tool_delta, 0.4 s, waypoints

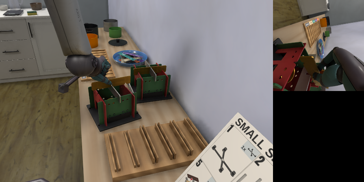R -99 395 680, 52 77 37, -46 -12 88, 0, tips 15 39 124, 16 53 126, 6 45 63, -10 43 56, -22 41 51. Camera 553, 1 54 84, 100 -3 0

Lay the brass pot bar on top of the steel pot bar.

R515497517500500500500t502510497i501490497m500500500r500500500l501499501
